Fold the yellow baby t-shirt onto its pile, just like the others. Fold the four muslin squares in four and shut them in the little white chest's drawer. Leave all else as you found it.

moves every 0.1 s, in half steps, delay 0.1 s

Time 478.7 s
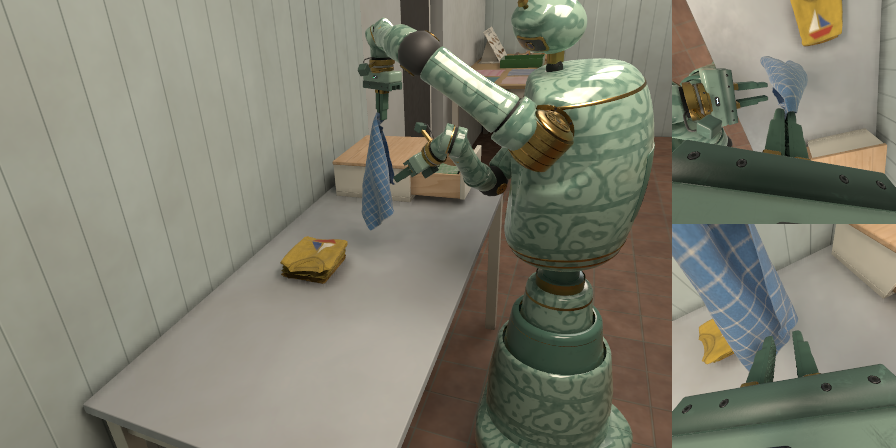C525 R533630599441561553567500575023e604644610 L523587605494600496437500578002e541536537

hold
hold
hold
R497504503
R494510508
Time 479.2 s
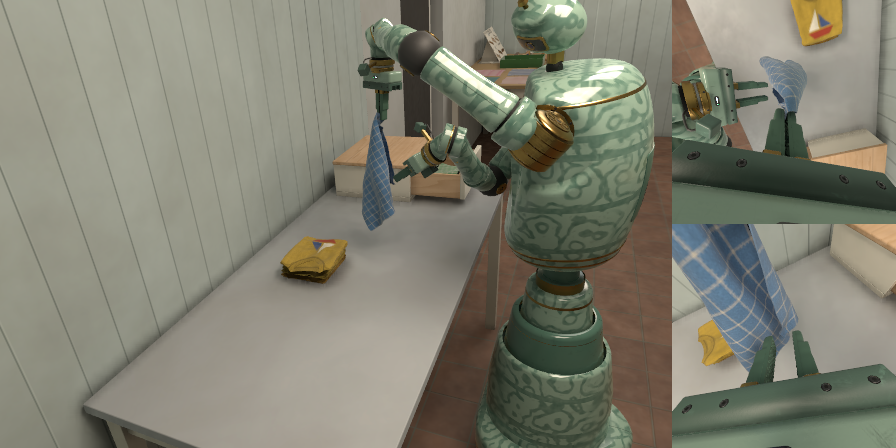C525 R533631600441561553566500575023e604644611 L523587605494600496437500578002e541536537

R492512510e503502512
R491514511e503502512
R491514511
R491514513
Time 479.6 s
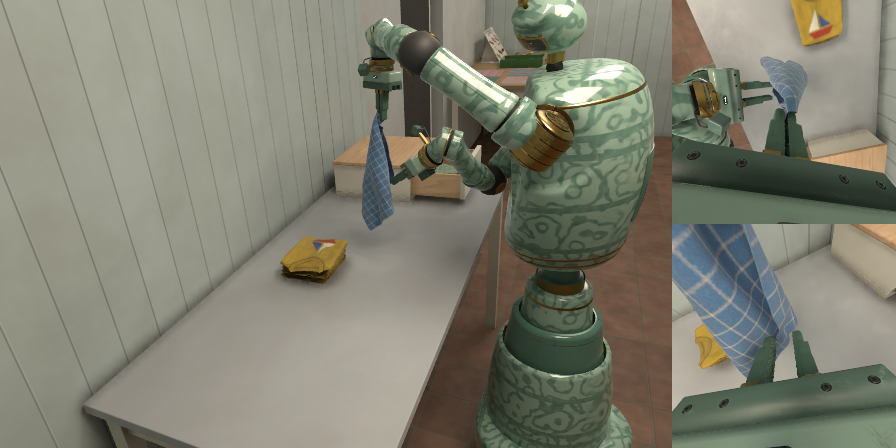C525 R531634602441561553567500575023e605644614 L523587605494600496437500578002e541536537

R493512512
R493512514
R495512514
R495510512
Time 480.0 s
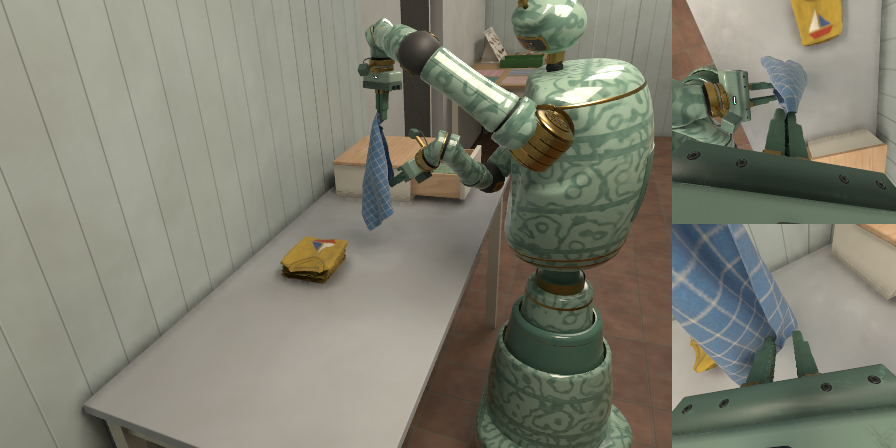C525 R529637605441561553566500575023e605644618 L523587605494600496437500578002e541536537

R498506507
hold
hold
hold
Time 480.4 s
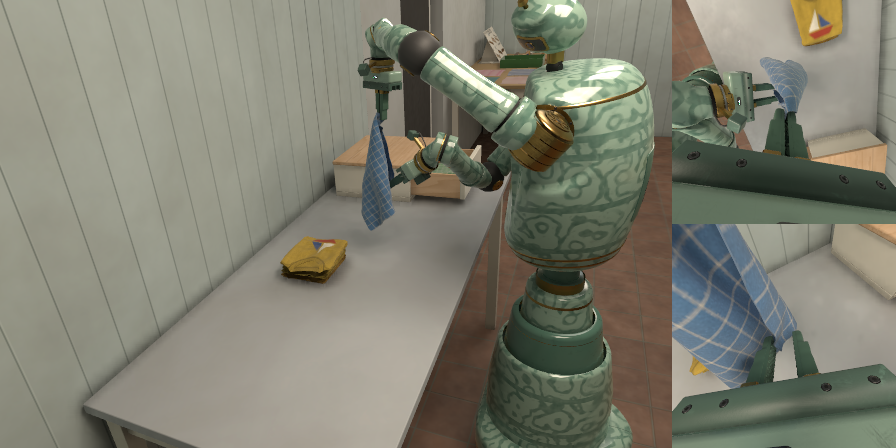C525 R529637606441561553566500575023e605644619 L523587605494600496437500578002e541536537

hold
hold
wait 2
R500500500500502500493
R498502501500502500487
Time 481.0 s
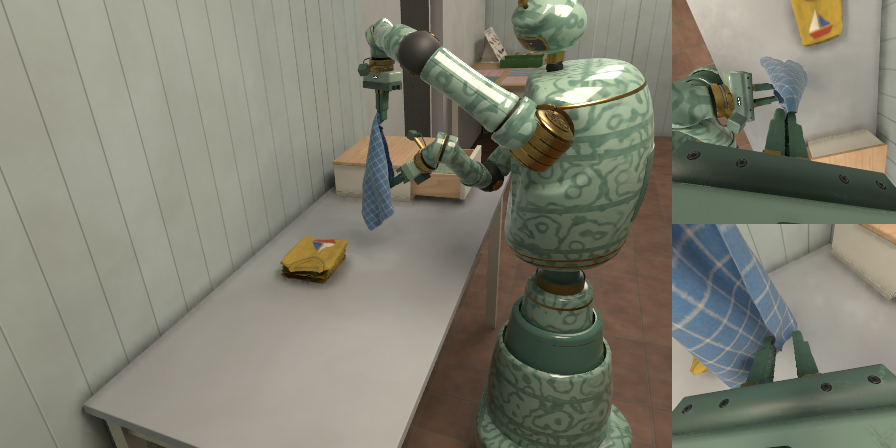C525 R529637606441561553567500575023e605644619 L523587605494600496437500578002e541536537

hold
R499500498500500500495
R499498498500500500495
R499498498
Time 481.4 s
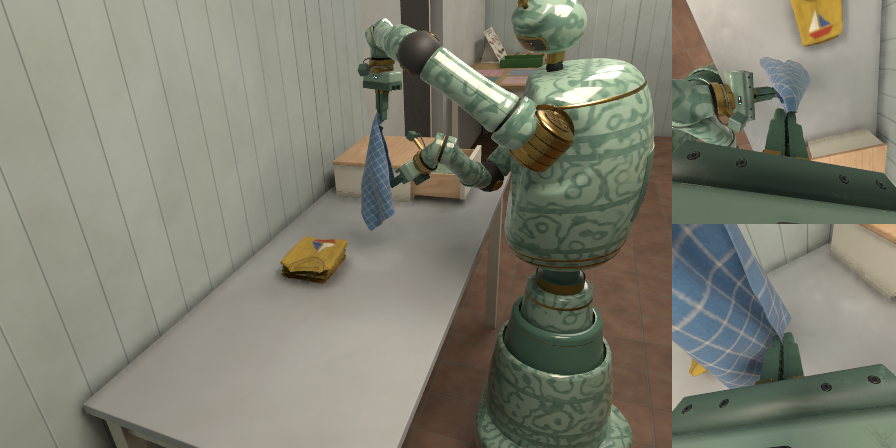C525 R529638606441561554567500574002e604644619 L523587605494600496437500578002e541536537

hold
hold
hold
hold
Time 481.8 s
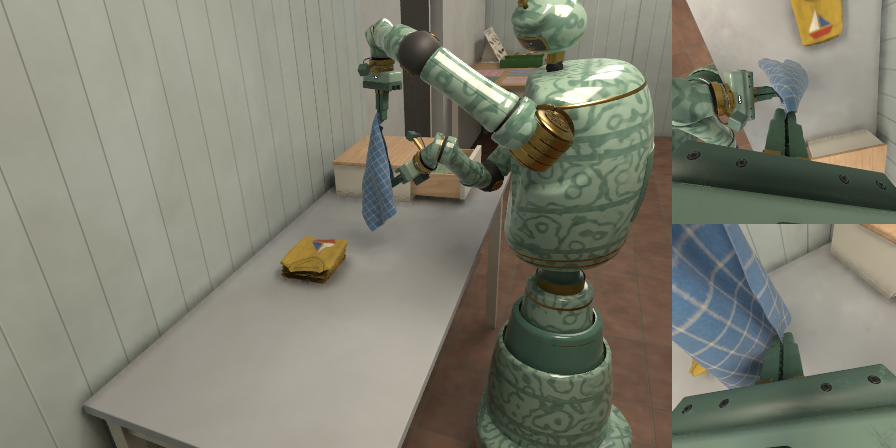C525 R529638606441561554567500574002e604644619 L523587605494600496437500578002e541536537

hold
hold
hold
hold
hold
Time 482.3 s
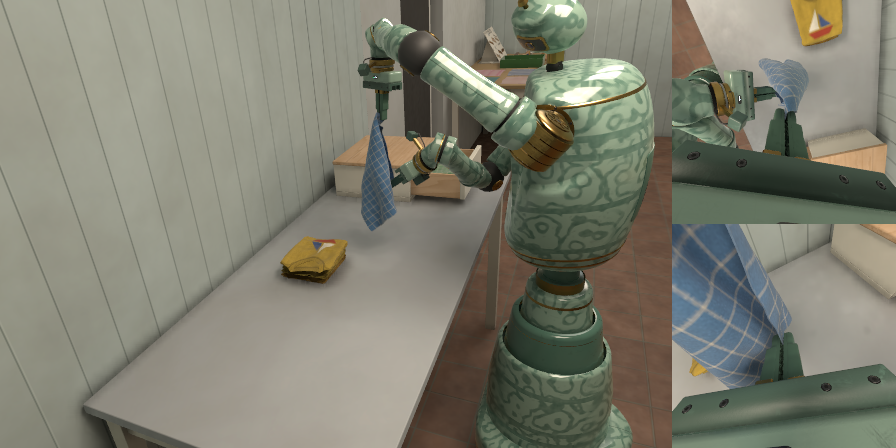C525 R529638606441561554567500574002e604644619 L523587605494600496437500578002e541536537

hold
hold
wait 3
R504496501498494499500 L498500499500508500500
R509494502498488499500 L495500497499514498500
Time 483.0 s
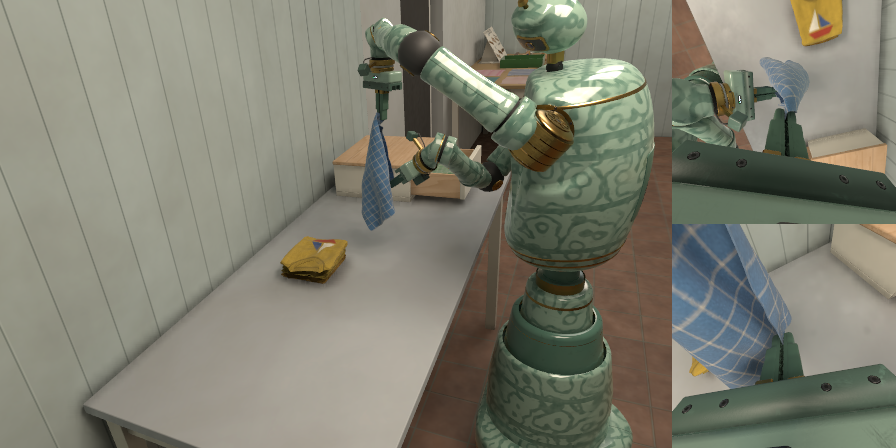C525 R529638606441561552566500575002e605644619 L523587605494600496439500579002e541536537

R511494503497484497500 L493500496499518498500
R512494505496484495500 L493500496502520499500
R512492505496484495500 L495500495502524499500
R514492505498484494500e507502525 L496502493499524498500
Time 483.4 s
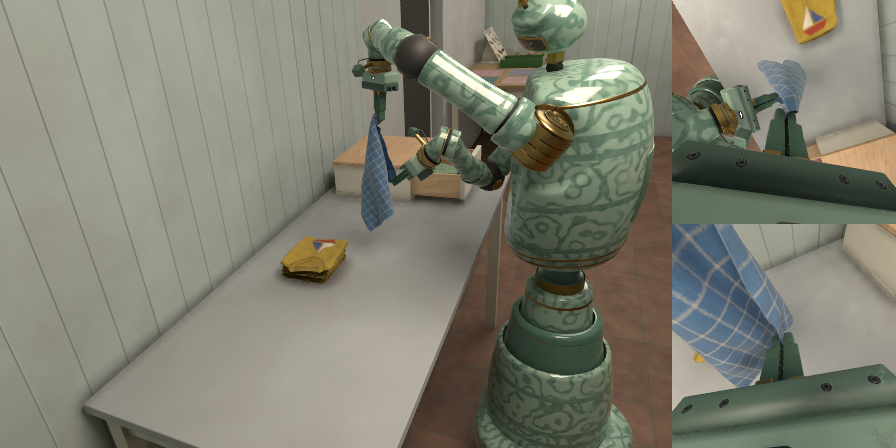C525 R531636607437565542556500583002e607645623 L521588604495600497454500589002e539538535

R514492507496482495500e508500529 L494502493499526498500
R513490509496480495500e509502527 L494502493500526500500
R515490508496480495500e511502524 L495500491500528500500
R515492508496480495500e510502522 L497500488499528498500
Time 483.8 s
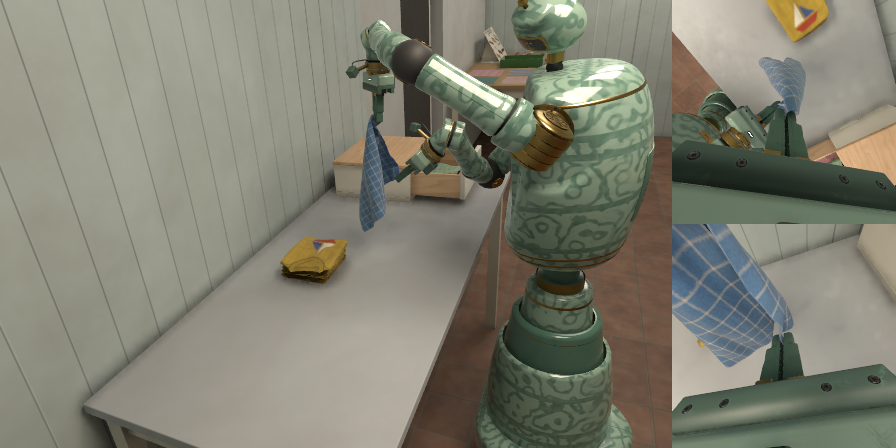C525 R534634608434568531543500590002e609645629 L520588602495600498472500596002e537540533

R515492508498478492500e509502518 L499502488501530498500
R515492510497478490500e508502514 L498504486501532498500
R515490510497478490500 L500502484499532498500
R516490512497478490500 L502502483499532498500
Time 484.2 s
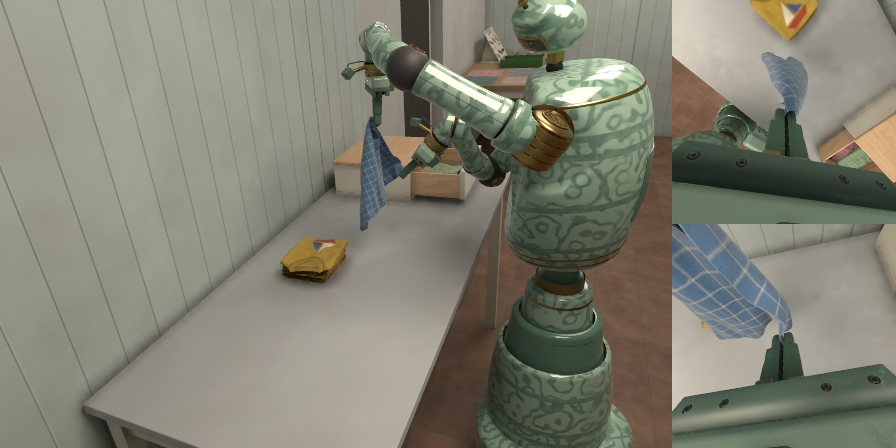C525 R537633610434572520530500596002e610645632 L519589600496600499491500600002e533543529

R516490512497476490500 L504502482500532500500
R516490512499476490500 L504504482500534500500
R514490513499476490500e498496509 L507504481499534498500
R514488513499476490500e493486529 L509504479499534498500
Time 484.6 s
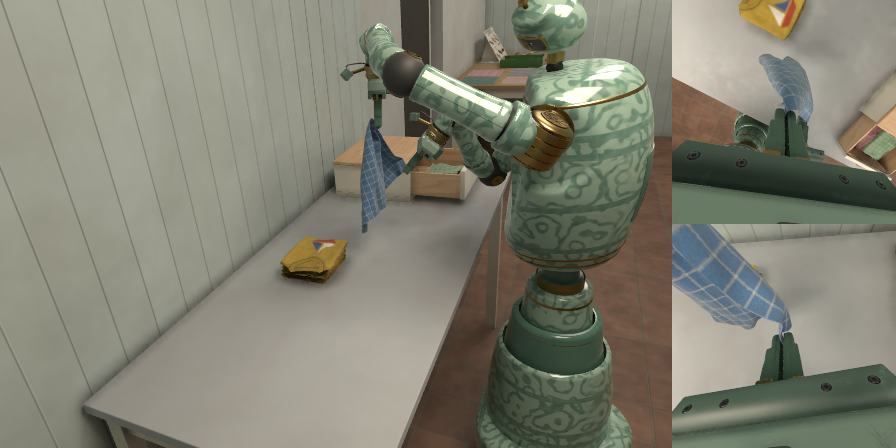C525 R540631613437577508512500599002e611645634 L520590596497600500516500599002e531545525

R512488513501474489500e490474555 L511504478499536498500
R512488513501474487500e488462572 L513506478499536498500
R512488513501476487500e492456577 L515508477499536498500
R512488513501476487500e495454572 L517508477499534498500
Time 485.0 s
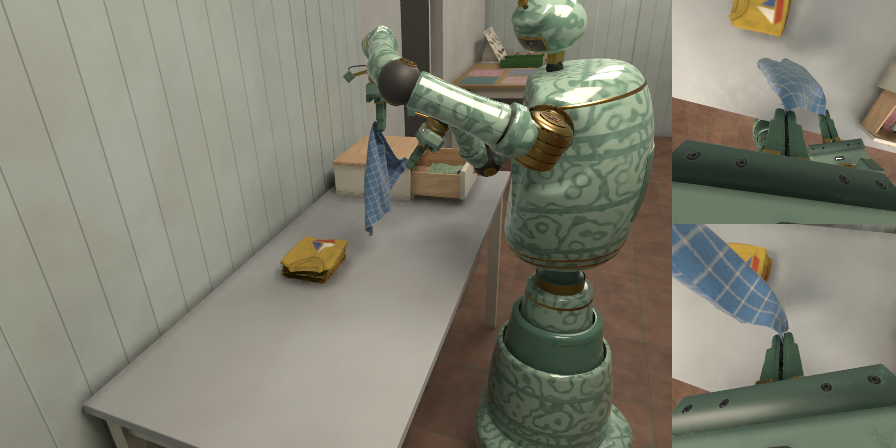C525 R543628616443582497494499600002e610638647 L522591591498600501541500591002e528548519

R513488511501474487500e497454565 L518508476498534499500
R513488509501474489500e499454558 L519508478498534499500
R513488509501476489500e500454554 L517510479498536499500
R513488509503476489500e500454548 L518510481499534498500
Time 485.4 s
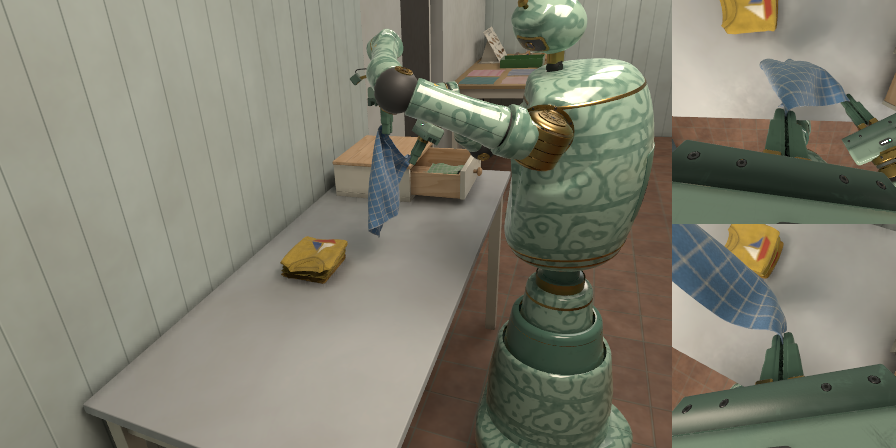C525 R545626618452587488476500597002e609629660 L526593587499600501563500578002e526551515

R514490507503476489500e499456542 L518508481499532498500
R514490507503476489500 L518508481498532499500
R516490506504476491500 L518510481498532499500
R516488506504478491500 L518510483499532498500
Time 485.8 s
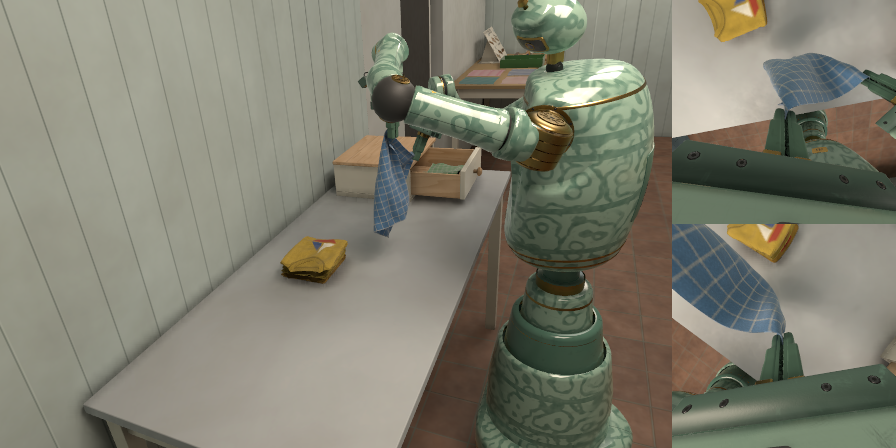C525 R548624620461591483460500591002e609621667 L529595583500600500579500561002e524554512

R515490502506478490500 L516510483499530498500
R515490502506478490500e498460523 L515510486498530499500
R515492502506480492500e500462523 L515510486498528499500
R518492504506482492500e500470516 L515510488498528501500
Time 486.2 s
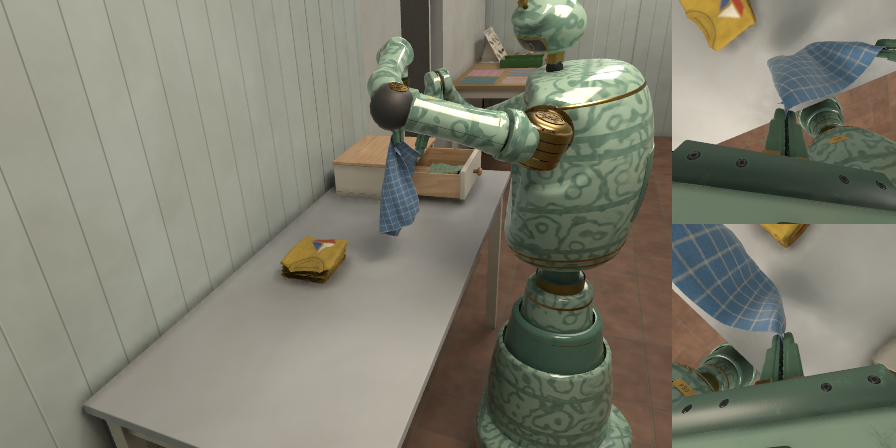C525 R552622621471594482444499583002e609614672 L533598579501600499592500540002e523558510

R519492501504482493500 L513508488500526500500
R518490499505482495500 L511508489499524498500
R518492499505482495500 L509510489498522499500
R516492500504484493500 L509508489498522501500
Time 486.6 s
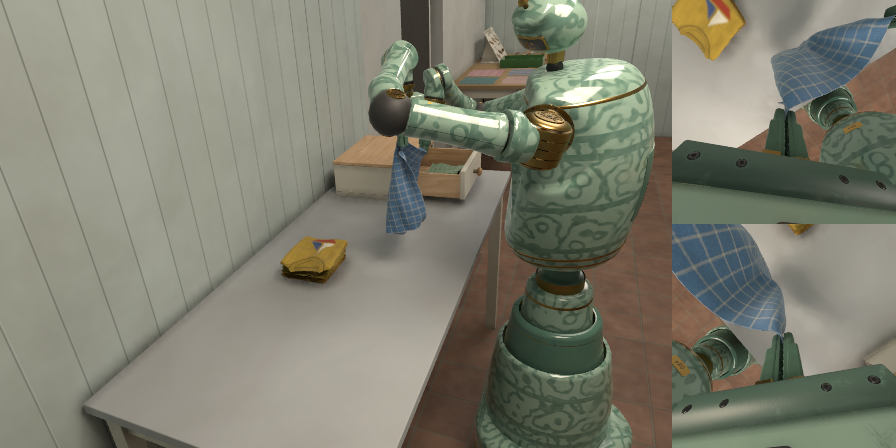C525 R555620621478596481434500575002e609609674 L535600577501600498597500523002e522560509

R516494498504486493500e497472513 L509508489500520500500
R516494498505488495500e499472513 L510506491500518500500
R510496499503492497500e502482508 L507504494500512500500
L504500499
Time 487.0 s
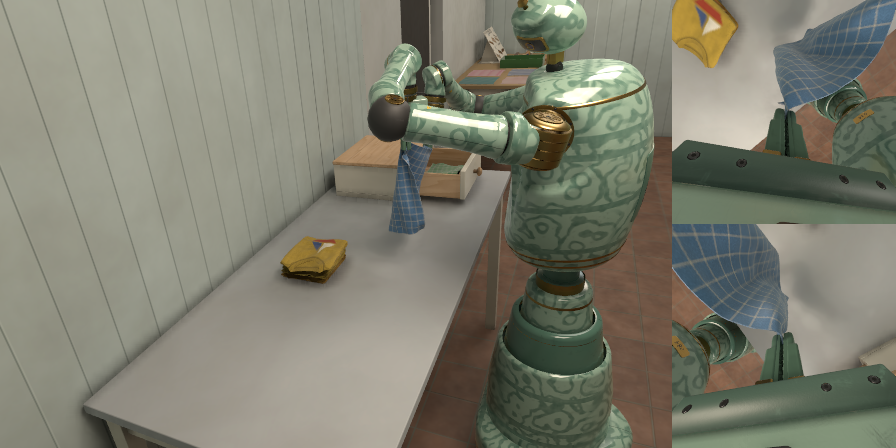C525 R558619620483597482429500570002e609604676 L536601575500600498599500513002e522562508

hold
hold
hold
hold
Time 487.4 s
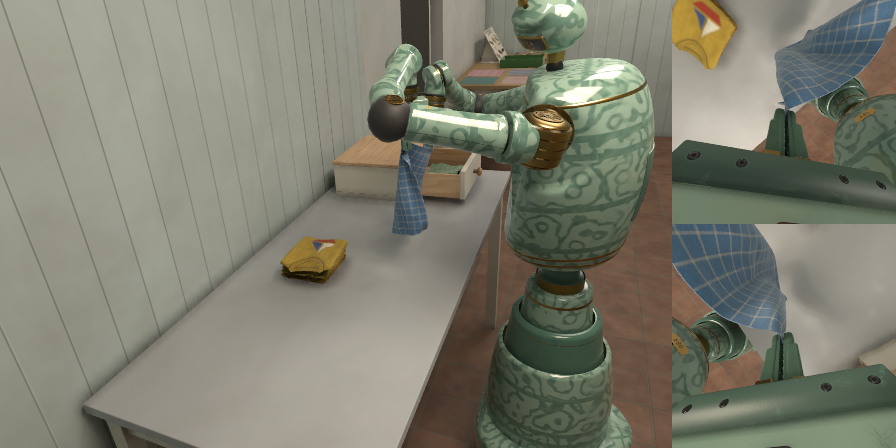C525 R558620620483597482429500570002e609604676 L536602576500600498599500513002e522562508

hold
hold
hold
hold
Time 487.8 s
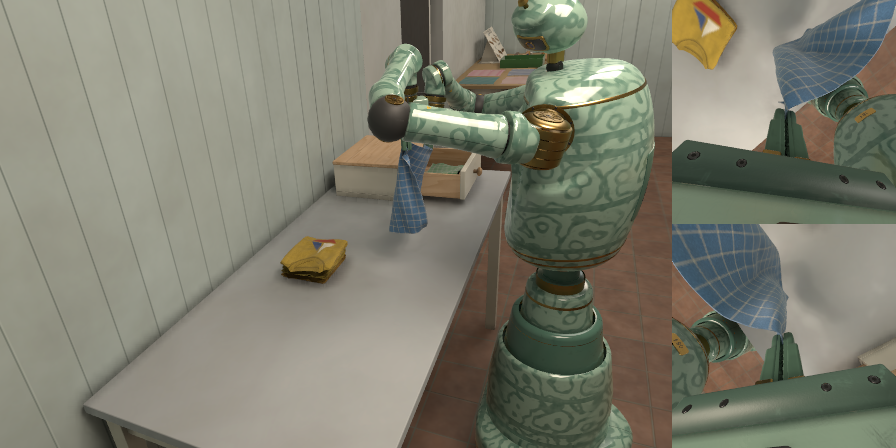C525 R558620620483597482429500570002e609604676 L536602576500600498599500513002e522562508

hold
hold
hold
hold
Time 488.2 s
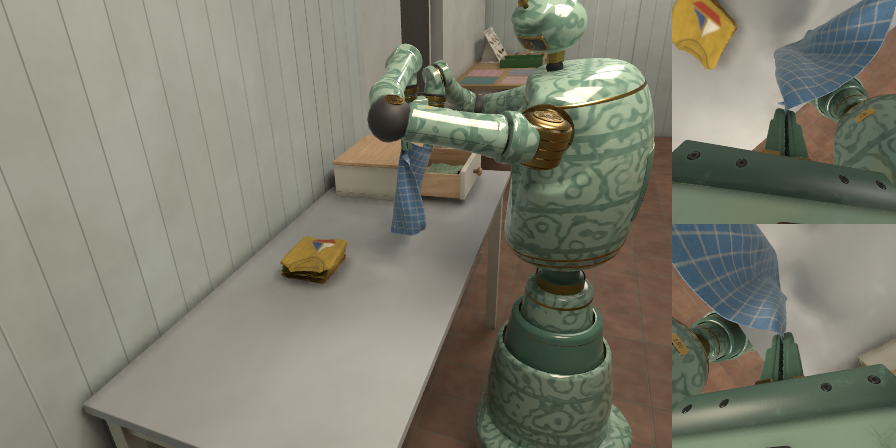C525 R558620620483597482429500570002e609604676 L536602576500600498599500513002e522562508

hold
hold
hold
hold
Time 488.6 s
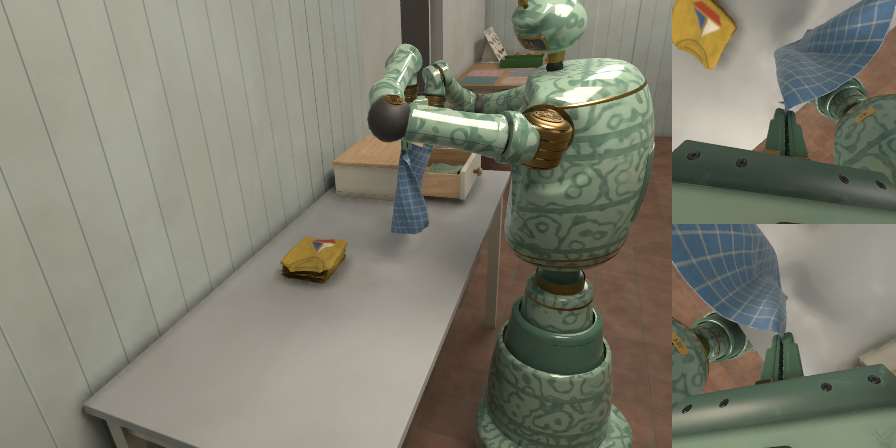C525 R558620620483597482429500570002e609604676 L536602576500600498599500513002e522562508

hold
hold
hold
hold
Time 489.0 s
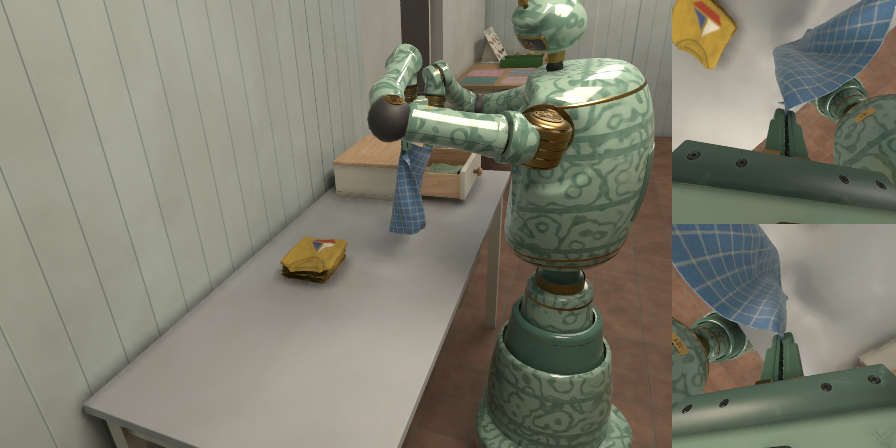C525 R558620620483597482429500570002e609604676 L536602576500600498599500513002e522562508

hold
hold
hold
hold
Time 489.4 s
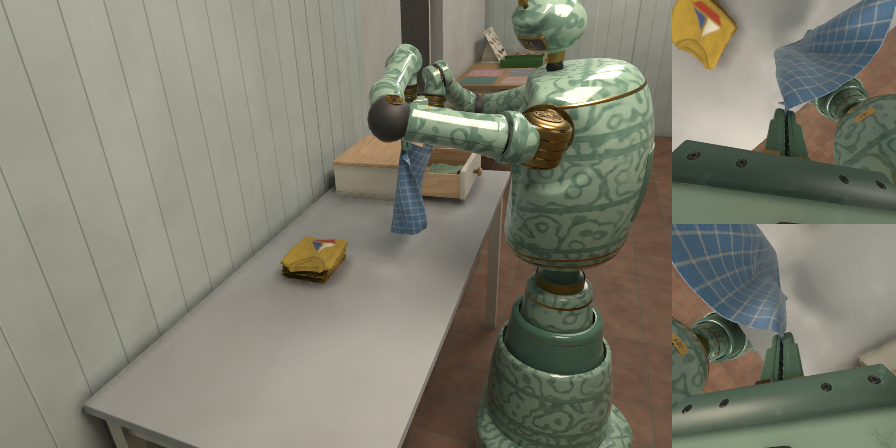C525 R558620620483597482429500570002e609604676 L536602576500600498599500513002e522562508

hold
hold
hold
hold
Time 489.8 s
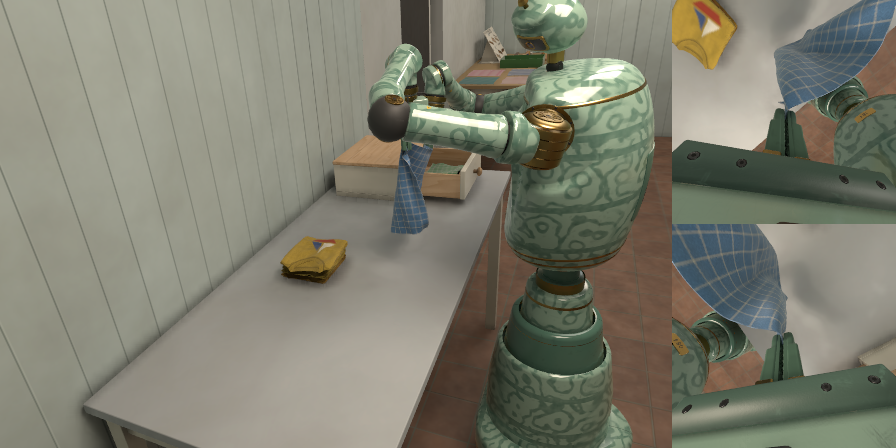C525 R558620620483597482429500570002e609604676 L536602576500600498599500513002e522562508

hold
hold
hold
hold
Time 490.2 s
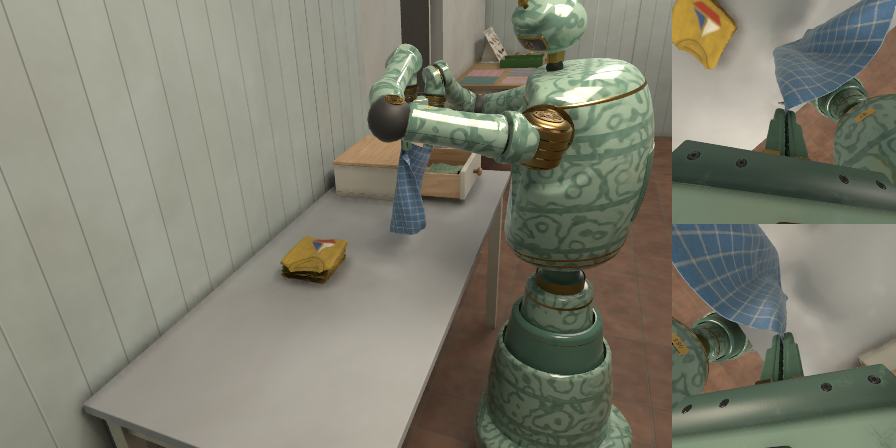C525 R558620620483597482429500570002e609604676 L536602576500600498599500513002e522562508

hold
R512494497504494499500 L509504494500508500500
R524490496509490495500 L515510488498518501500e496514495
R532488495512486492500e498448515 L520514482498524501500e495522495
R534488495512484491500e498444515 L521516480498526501500
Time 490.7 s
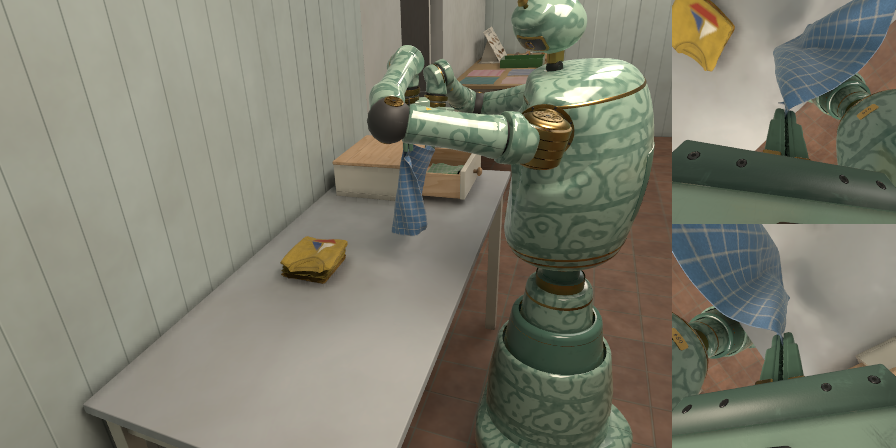C525 R561618620486598486425499566002e608598677 L539603574500600498600500502002e521565507

R536488496514482490500e497444513 L525520479498528499500
R538488496514482490500e496442507 L527522478498530499500
R538490496514482490500e497442505 L529524478498532501500
R536492496512482491500e499446502 L527524478498532501500
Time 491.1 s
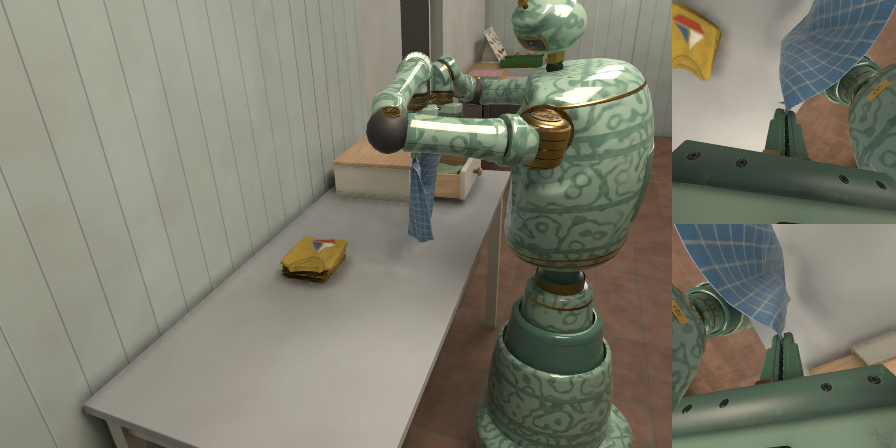C525 R568616619494600494418498557002e608586679 L543608570500600497599500484002e520570505

R532494497512484491500e498454501 L527524478498530501500
R530494496511486493500e495460495 L525524479498528501500
R524496498511488493500e495466495 L520520482498524501500
R520498499509490494500e498474499 L517518485498520499500
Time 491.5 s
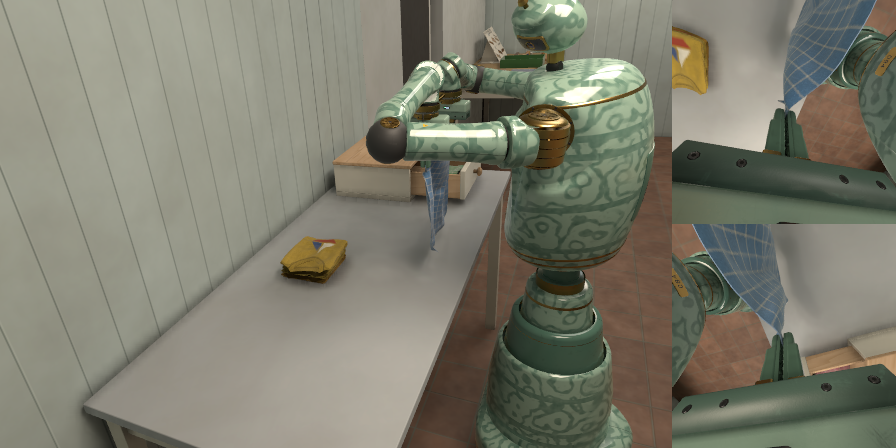C525 R575615618500600502412499547002e607578679 L548613565498600496593500463002e520575504

R512498499 L511510493
L505504496500504500500
hold
hold
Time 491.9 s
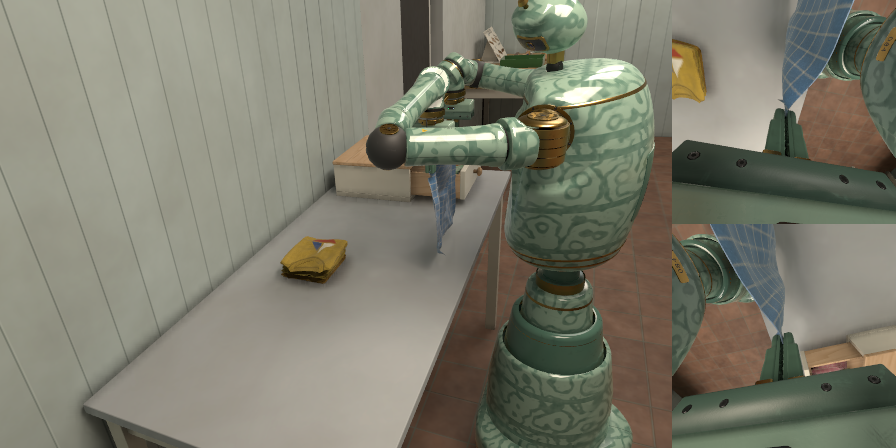C525 R577615618502600505410500544002e607576679 L550615564498600495590500457002e519576503

hold
hold
hold
hold
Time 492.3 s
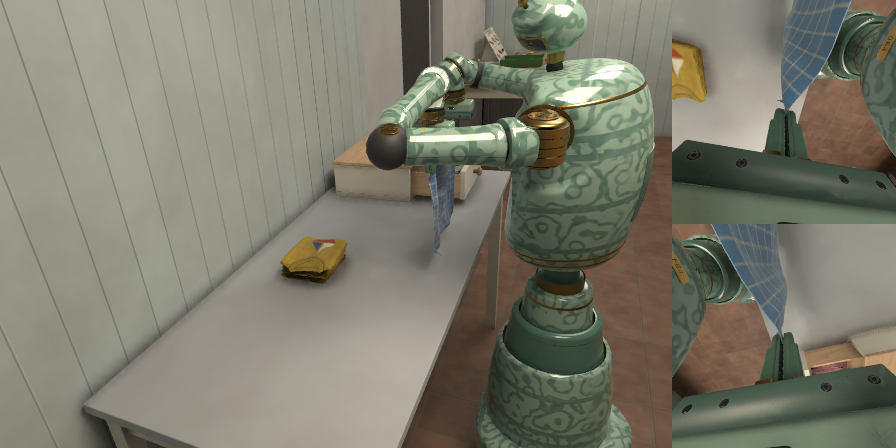C525 R576615618502600505410500544002e607576679 L550615564498600495590500457002e519576503

hold
hold
hold
hold
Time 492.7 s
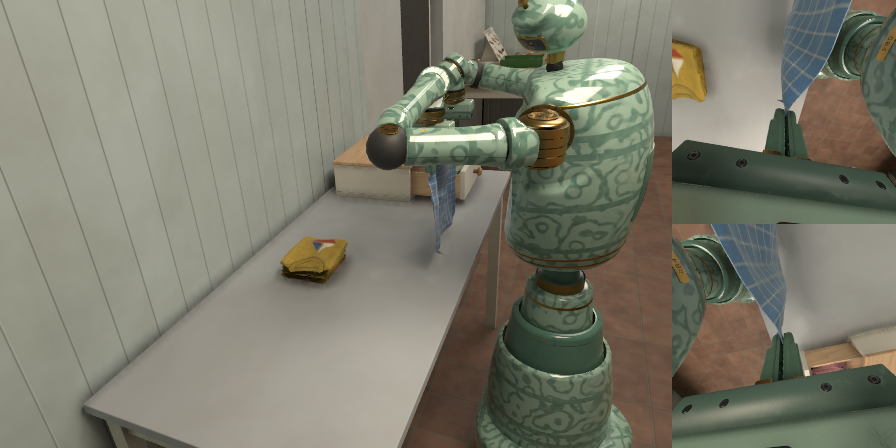C525 R576615618502600505410500544002e607576679 L550615564498600495590500457002e519576503

hold
hold
hold
hold
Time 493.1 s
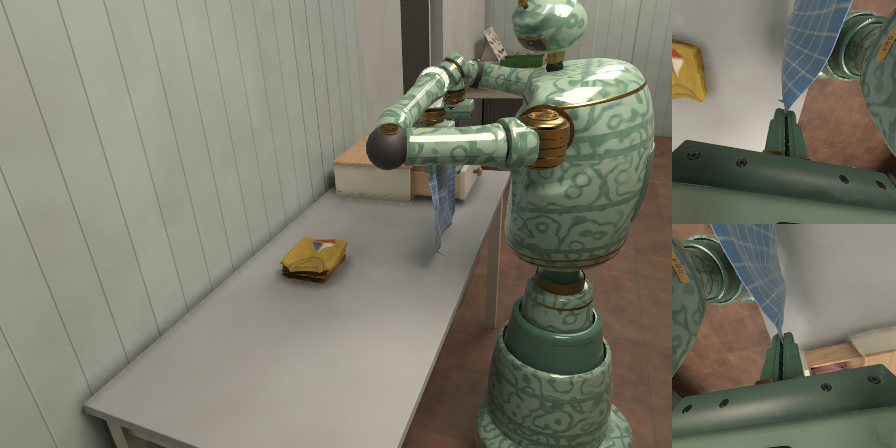C525 R576615618502600505410500544002e607576679 L550615564498600495590500457002e519576503

hold
hold
hold
hold
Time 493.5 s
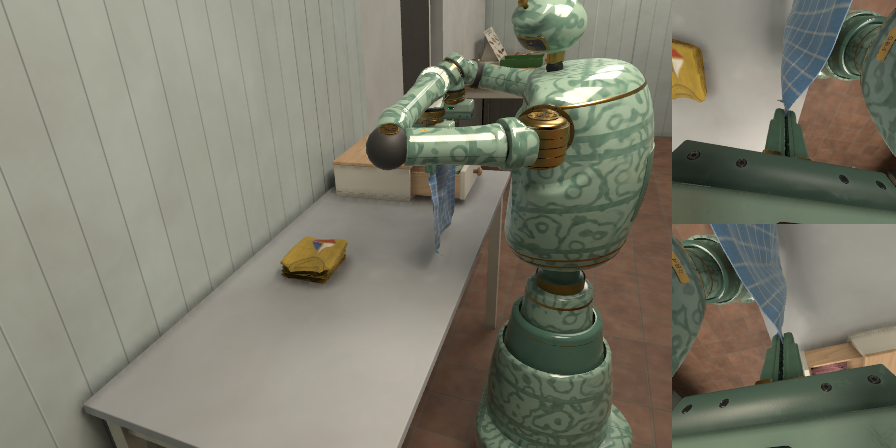C525 R576615618502600505410500544002e607576679 L550615564498600495590500457002e519576503

hold
hold
R500512500 L500508500
R501526502 L498518501
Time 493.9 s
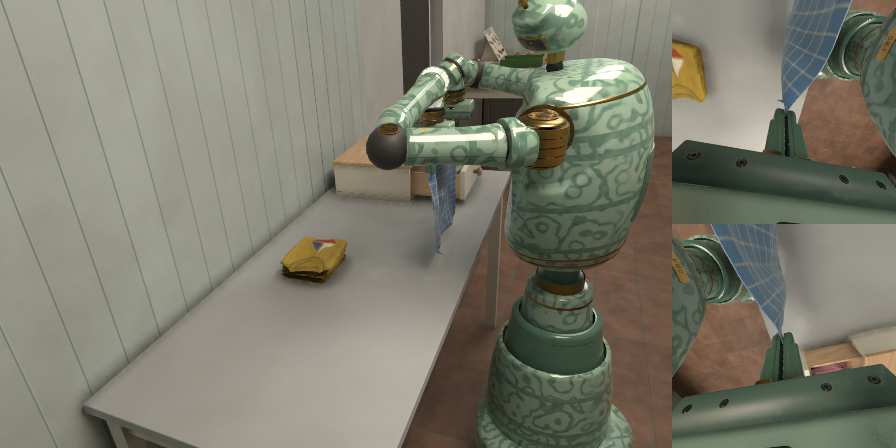C525 R576616618502600505410500544002e607577679 L550615564498600495590500457002e519577503

R497534505 L494524502
R493534506500498500500 L492526502
R488534508499498498500 L485526504500502500500
R480534512 L479526506499502498500
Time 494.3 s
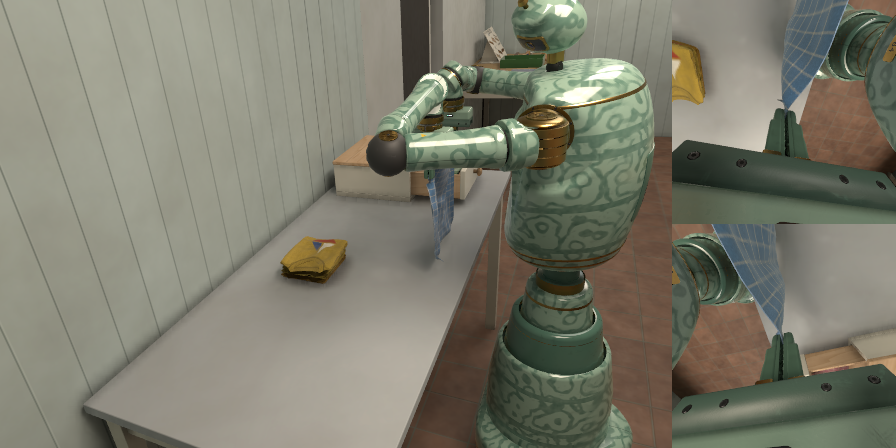C525 R575622619502600505410500543002e607583679 L549620564498600495590500457002e519582503

R471528516499500496500 L470524512497500497500
R465522518496500495500 L465522516496500495500
R460520519496500495500 L460520519498500494500
R458520520498500494500e491530490 L458520520499500496500
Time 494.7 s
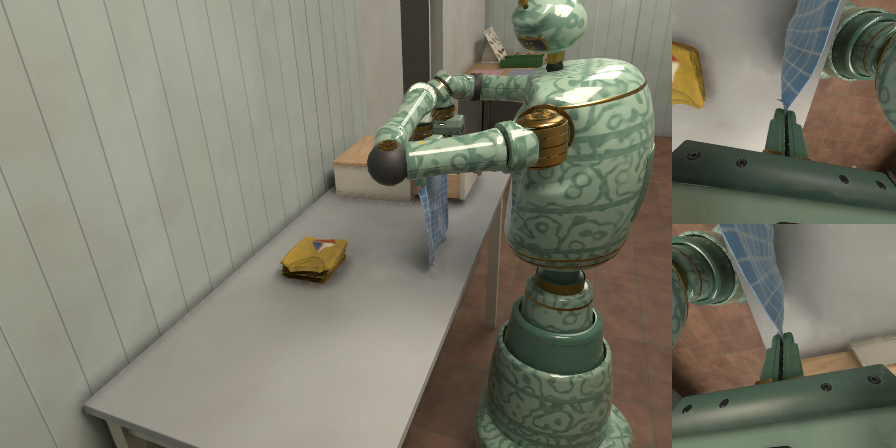C525 R569628623506600503410504543002e607589678 L542625567502600493590495456002e520587504

R458520520499500496500 L458522520499500496500e501514510
R455522518497500497500 L456522522499500496500
R454524521497500497500 L454522523499500496500
R454526521499500496500 L454524523499500496500
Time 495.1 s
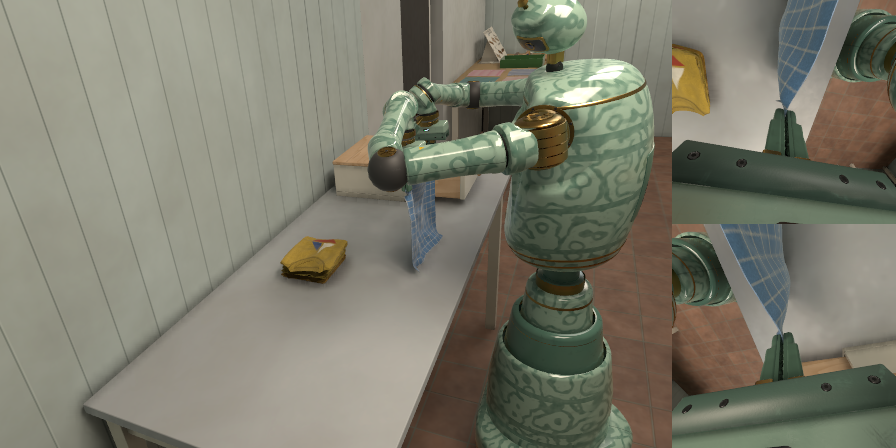C525 R558634628511599501410509543002e604594676 L531631572506599491590491457002e520590506

R454526521499500496500 L456526522499500496500
R455528518 L456528522
R456530520499500498500 L456528522499500498500
R456530520 L456528520e507530527
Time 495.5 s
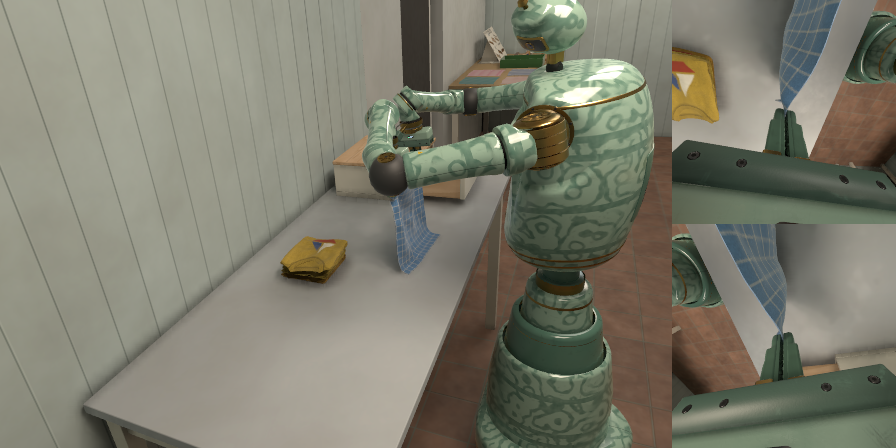C525 R549640632514599500411512543002e601599672 L522637577509599490589488457002e521595511

R456528520498500501500 L456530520499500498500
R457530518498500501500 L458530520499500498500
R459530517500500500500e481528470 L460530521
R461528517e481526468 L460528521
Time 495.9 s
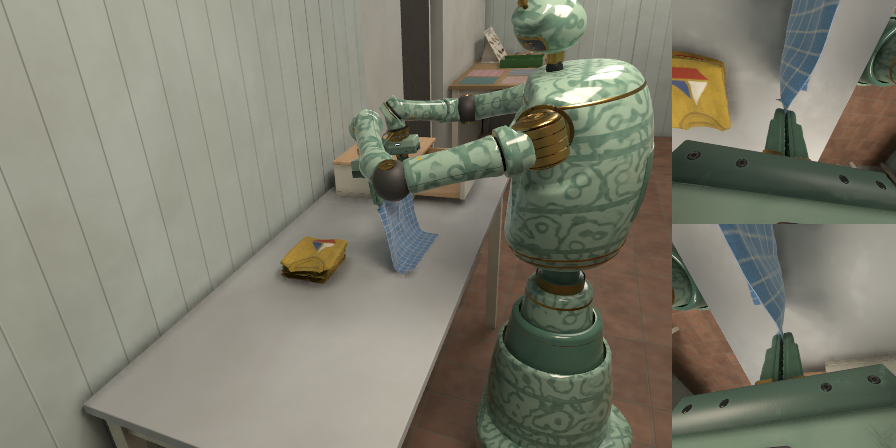C525 R541646636515599498411514543002e597604666 L514643580510599489589486457002e523601517

R463526516e483522469 L462528519
R465526516e483518469 L463526518
R467524515e484516471 L465526518
R470524512e484514471 L467524517
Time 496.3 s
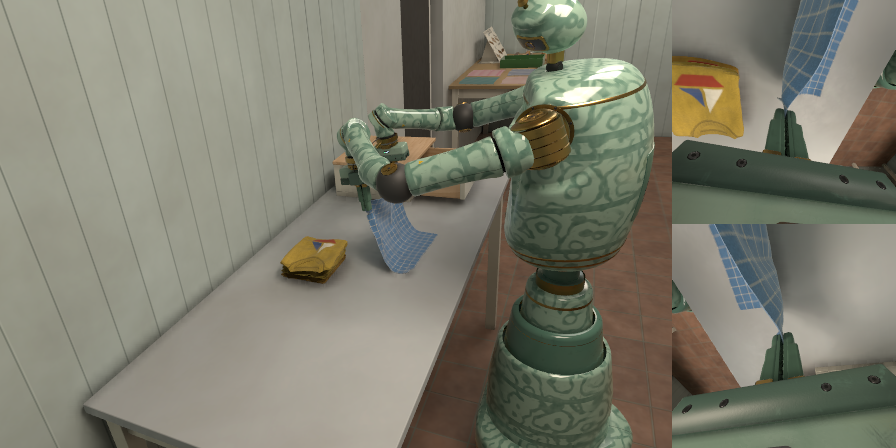C525 R533652640515599499411514543002e593608660 L506649584511599489589486457002e525605524

R472522512e484510473 L469522515
R474520511e484508473 L471520514
R476518511 L475518513
R479516508 L478516512
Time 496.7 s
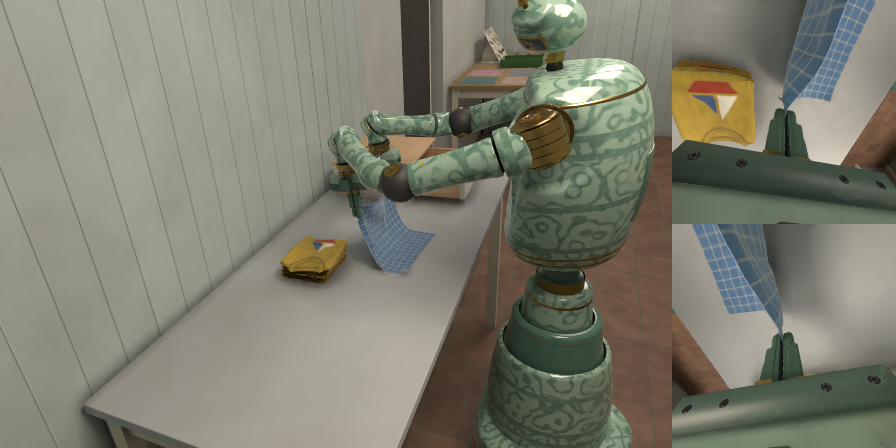C525 R527657643515599499411514543002e590610654 L499655587511599489589486457002e528606531

R489510505 L488510508
hold
R500498500500500500500
hold
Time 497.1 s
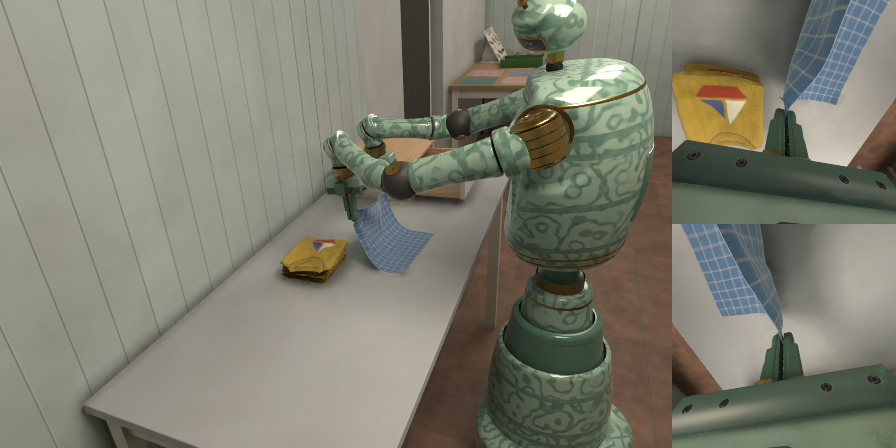C525 R525659644515599499411514543002e589610652 L497656588510599489589486457002e529606532

hold
hold
R502498499
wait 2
R511502493502502506500 L509502494501500504500
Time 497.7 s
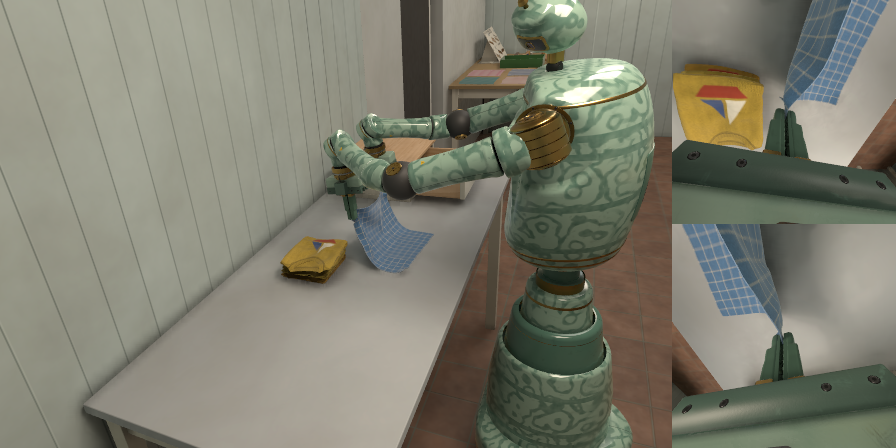C525 R525658644515599499411514543002e589610652 L497656588510599489589486457002e529606532

R521506486505502509500 L519504487504500507500
R528508482506500513500 L528508480505500511500
R530510480506500515500 L529510478508500512500
R532514479506500515500 L531516477508500514500
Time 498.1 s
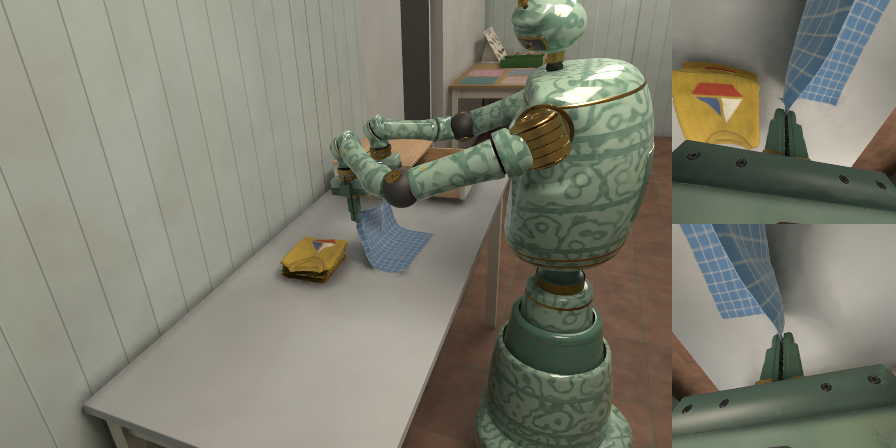C525 R529660641507600502410506544002e596615658 L501658586503600492590494457002e528611522

R531518477509500516500 L532518475508500514500
R531520477509500516500 L535520476509500516500
R533524477507500517500 L535522476509500516500
R533528477507500519500 L535526476509502518500
